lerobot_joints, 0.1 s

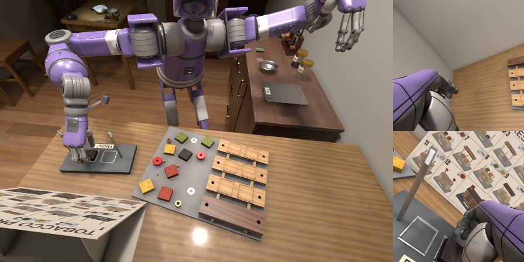R joints 134 112 -104 130 58 -63 42, 379 -460 873, -2 -7 -100, 95 -31 0, 48, tips 15 15 125, 24 78 125, 6 78 126, -10 42 58. L joints 160 67 -70 106 96 -110 40, 419 300 1214, 0 0 -100, -100 0 0, 96, tips 15 12 123, 21 -106 124, 4 -106 125, -13 -107 122. Torso joints 332. Base. Camera 837 -228 1438, -61 22 -76, 29 96 4
{"right_j1.pos": 134.2, "right_j2.pos": 111.7, "right_j3.pos": -104.1, "right_j4.pos": 129.7, "right_j5.pos": 57.6, "right_j6.pos": -63.1, "right_j7.pos": 41.5, "right_grip.pos": 50, "right_thumb_x.pos": 14.7, "right_thumb_y.pos": 14.5, "right_thumb_z.pos": 124.5, "right_index_x.pos": 23.8, "right_index_y.pos": 77.7, "right_index_z.pos": 125.3, "right_middle_x.pos": 6.4, "right_middle_y.pos": 78.2, "right_middle_z.pos": 125.6, "right_ring_x.pos": -10.0, "right_ring_y.pos": 41.8, "right_ring_z.pos": 58.1, "left_j1.pos": 160.1, "left_j2.pos": 66.5, "left_j3.pos": -69.8, "left_j4.pos": 105.9, "left_j5.pos": 95.9, "left_j6.pos": -109.7, "left_j7.pos": 40.4, "left_grip.pos": 100, "left_thumb_x.pos": 15.1, "left_thumb_y.pos": 12.0, "left_thumb_z.pos": 123.1, "left_index_x.pos": 21.1, "left_index_y.pos": -105.7, "left_index_z.pos": 124.2, "left_middle_x.pos": 4.0, "left_middle_y.pos": -106.2, "left_middle_z.pos": 125.3, "left_ring_x.pos": -12.5, "left_ring_y.pos": -106.9, "left_ring_z.pos": 121.5, "t1.pos": 332.3, "forward.pos": 0.0, "left.pos": 0.0, "turn_left.pos": 0.0}

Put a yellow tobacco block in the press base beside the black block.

{"right_j1.pos": 135.4, "right_j2.pos": 111.2, "right_j3.pos": -96.1, "right_j4.pos": 129.8, "right_j5.pos": 64.5, "right_j6.pos": -69.8, "right_j7.pos": 38.3, "right_grip.pos": 59, "right_thumb_x.pos": 14.8, "right_thumb_y.pos": 10.4, "right_thumb_z.pos": 124.4, "right_index_x.pos": 23.8, "right_index_y.pos": 82.1, "right_index_z.pos": 125.2, "right_middle_x.pos": 6.4, "right_middle_y.pos": 82.6, "right_middle_z.pos": 125.5, "right_ring_x.pos": -10.0, "right_ring_y.pos": 40.8, "right_ring_z.pos": 64.1, "left_j1.pos": 160.0, "left_j2.pos": 66.6, "left_j3.pos": -69.8, "left_j4.pos": 106.0, "left_j5.pos": 95.9, "left_j6.pos": -109.6, "left_j7.pos": 40.4, "left_grip.pos": 100, "left_thumb_x.pos": 15.1, "left_thumb_y.pos": 12.0, "left_thumb_z.pos": 123.1, "left_index_x.pos": 21.1, "left_index_y.pos": -105.7, "left_index_z.pos": 124.2, "left_middle_x.pos": 4.0, "left_middle_y.pos": -106.2, "left_middle_z.pos": 125.3, "left_ring_x.pos": -12.5, "left_ring_y.pos": -106.9, "left_ring_z.pos": 121.5, "t1.pos": 333.2, "forward.pos": -0.2, "left.pos": -0.1, "turn_left.pos": 0.0}
